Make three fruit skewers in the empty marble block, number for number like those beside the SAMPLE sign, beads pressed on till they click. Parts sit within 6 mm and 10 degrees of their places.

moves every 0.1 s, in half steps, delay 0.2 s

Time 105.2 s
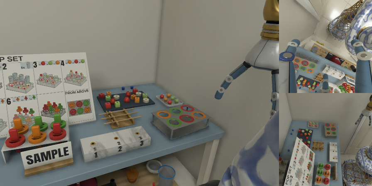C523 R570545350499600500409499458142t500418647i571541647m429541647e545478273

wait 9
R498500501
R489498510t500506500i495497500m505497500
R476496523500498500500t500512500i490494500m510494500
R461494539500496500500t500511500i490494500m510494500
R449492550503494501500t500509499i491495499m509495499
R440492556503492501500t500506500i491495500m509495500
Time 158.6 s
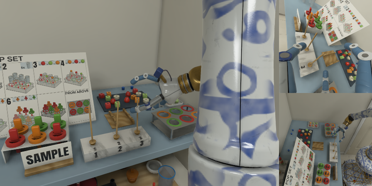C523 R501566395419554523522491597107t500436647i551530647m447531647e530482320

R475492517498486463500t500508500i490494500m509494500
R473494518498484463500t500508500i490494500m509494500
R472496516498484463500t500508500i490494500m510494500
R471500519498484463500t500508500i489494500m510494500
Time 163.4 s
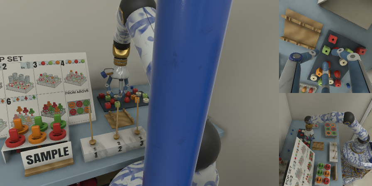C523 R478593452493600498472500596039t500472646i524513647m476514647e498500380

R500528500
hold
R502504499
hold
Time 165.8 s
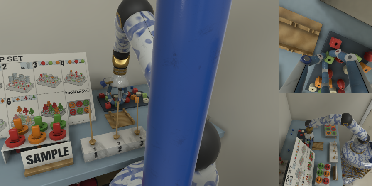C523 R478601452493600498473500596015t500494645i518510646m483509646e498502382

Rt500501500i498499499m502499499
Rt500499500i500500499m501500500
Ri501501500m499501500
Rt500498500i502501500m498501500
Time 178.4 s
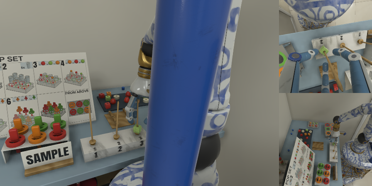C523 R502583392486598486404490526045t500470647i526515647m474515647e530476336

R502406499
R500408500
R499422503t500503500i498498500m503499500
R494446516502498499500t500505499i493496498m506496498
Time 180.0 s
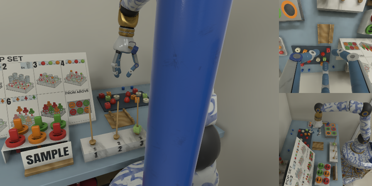C523 R481558440490599500401490504039t500473646i523514647m476514647e514484363

R460534595513490498500
R461544593511492499500
R462550590509492500500
R463560585508492498500
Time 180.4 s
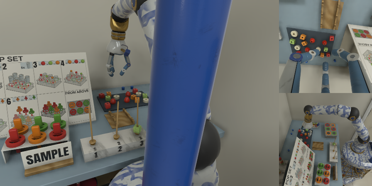C523 R473565459491599506400491496039t500473646i523514647m476514647e505495379

R467568578508494498500
R472576570507496501500
R475580559505498502500
R483568542504498500500
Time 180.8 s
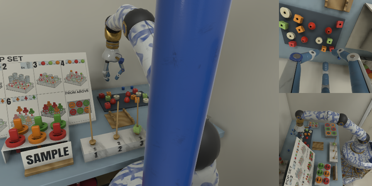C523 R466579475492599509401493491039t500473646i523514647m476514647e500513394

R488548526504498500500
R495526513
R498512505
hold
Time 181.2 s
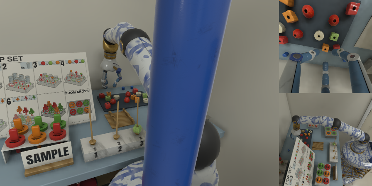C523 R463590482492599511401493490039t500473646i523514647m476514647e498523399

hold
hold
hold
hold
R501488502498500501500
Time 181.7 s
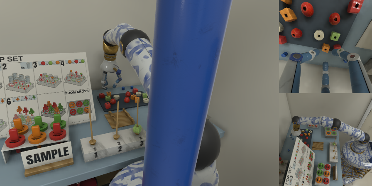C523 R463590482492599512401493490039t500473646i523514647m476514647e498523399

R501480502496500502500
R503486501494500505500
R503498501492500506500
R501510502494500505500
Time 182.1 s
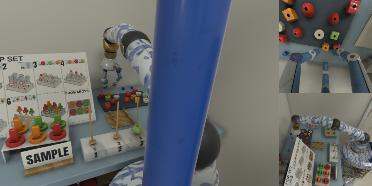C523 R463588482490599509401491490039t500473646i523514647m476514647e499525400

R500518500
R500514500
R500506500
R500502500498500501500
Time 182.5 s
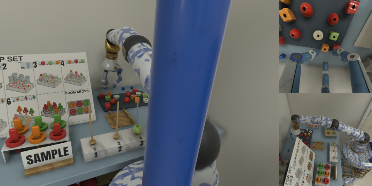C523 R463590482488599506401488490039t500473646i523514647m476514647e500527402

hold
hold
hold
hold
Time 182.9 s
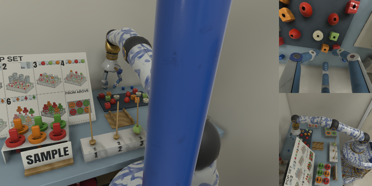C523 R463591482487599506401488490039t500473646i523514647m476514647e500528403

R502514499
R502528499502498499500
R500538500
R500538500
R500532500
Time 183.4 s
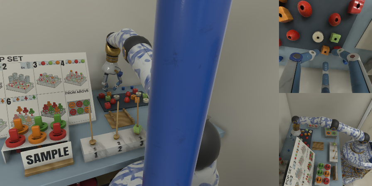C523 R463597482488599506401488489039t500473646i523514647m476514647e500528402

R500522500
R500512500
hold
hold
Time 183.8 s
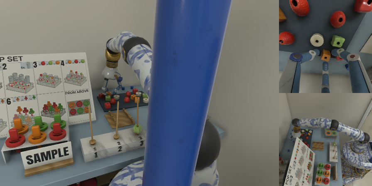C523 R463601482488599506401488489039t500473646i523514647m476514647e499529403

Rt500502500i497498500m502499500
Rt500505500i495497500m504498500
R500500500
Rt500505500i495497500m504498500
Rt500505500i495497500m504497500
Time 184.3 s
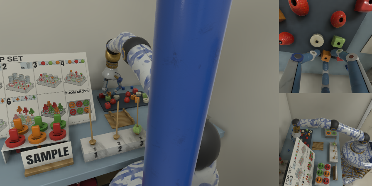C523 R463601482488599506401488490031t500477646i520512647m479512647e499529403

Rt500505500i495497500m504497500
Rt500505500i499500500m500500499
Rt500502499i496498498m504498498
Rt500502498i494497496m506497497
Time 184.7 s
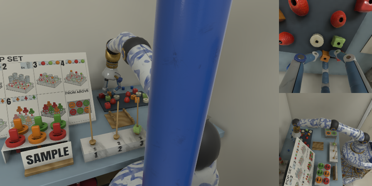C523 R463601482488599506401488490024t500481647i517510648m481511647e499529403

Ri494497497
Ri495498498m506498498
Rm505499499
hold
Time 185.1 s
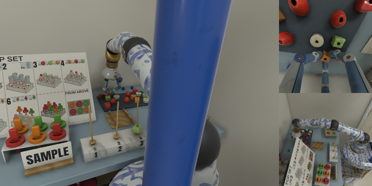C523 R463601482488599506401488490022t500482646i516508646m481510646e499529403

Rt500501500
Ri495499498m506499498
R500496500
R502478499m505499498
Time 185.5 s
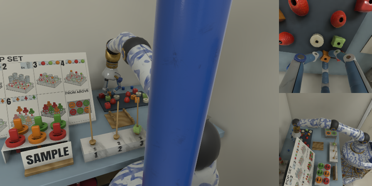C523 R463601482488599506401488490022t500482646i516509646m481510647e499529403

R502454499
R503428492498506501500
R504414480498512501500
R508414454497518499500
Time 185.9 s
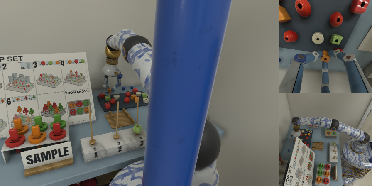C523 R463592482487599506401488491022t500482646i516509646m482510646e500526402

R511426428496524497500
R514438411496528495500i495500498e499396416
R517448403494532496500e501406411
R520454399494536496500
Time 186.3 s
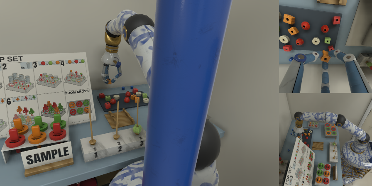C523 R466577469490599507401489507022t500482646i516509646m482510646e501506389

R521458398496538497500
R520462399496538497500
R519466402496538497500
R520470404498538496500
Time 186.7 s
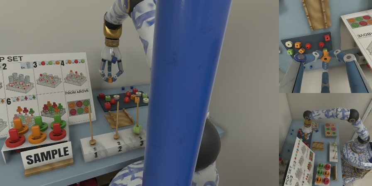C523 R470568448493599507406491533022t500482646i516509646m482510646e504490369

R521470403498538496500
R521470403499538498500
R521472403499538498500
R524472399499538498500
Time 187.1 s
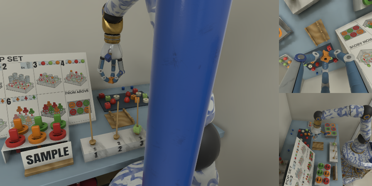C523 R475561428496600509419492558022t500482646i516509646m482510646e513480352

R525472396500536500500m506499498
R525474396503536501500
R524476395503534501500
R527476396502532499500
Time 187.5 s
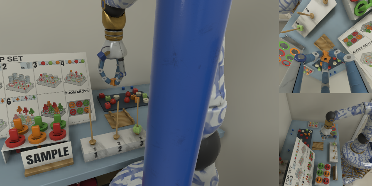C523 R480556407498599511437490577022t500482646i516509646m482510646e528476336

R527480400502528499500
R519486421501522502500
R512494447500516500500
R506498472
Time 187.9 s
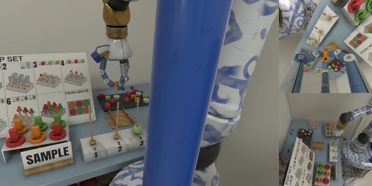C523 R486552387500599514454487588022t500482646i516509646m482510646e544477323

R503500488497504499500
hold
R499500498
hold
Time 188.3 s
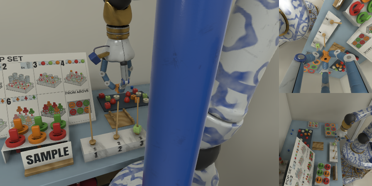C523 R487552383501599514457488590022t500482646i516509646m482510646e547477321

hold
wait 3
R497516499
R496532495
R496536495
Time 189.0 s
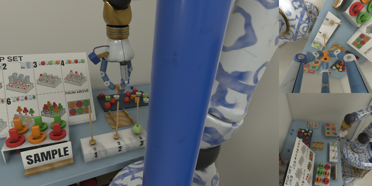C523 R486552383501599513457488590022t500482646i516509646m482510646e546477321

R496530497
R498528501i495499499
R498532501
R500550500
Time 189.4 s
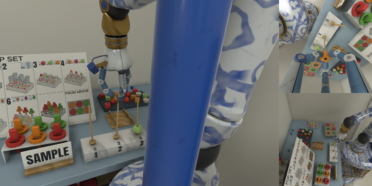C523 R486559382501599513457488590022t500482646i516509646m482510646e544477322

R497568499i494499498
R497580499m505499498
R497582499
R499566498501498502500
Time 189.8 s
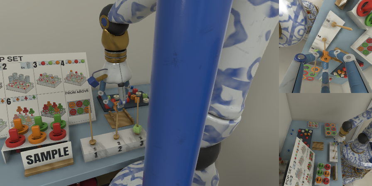C523 R485571382501599513458489590022t500482646i516509647m482510646e540476326

R499544498i496499499m504500499
R500522500i499500500m501500500
Rt500499500i501500500m499500500
R500500500t500498500i501501500m499501500
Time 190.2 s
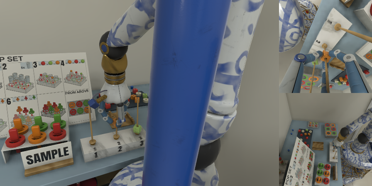C523 R485583382501599514457488589023t500482646i517509647m482510646e535475329

Rt500497500i501501500m498501500
Rt500497500i502502500m498502500
Rt500494500i506504499m495503500
Rt500491500i508505499m493504500
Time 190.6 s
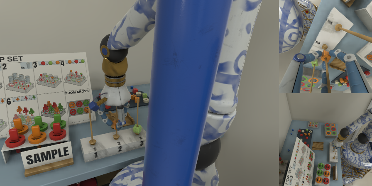C523 R485584382501599514457488589027t500480646i518510648m480511647e535475329

Rm495503500
Rt500495501
hold
hold
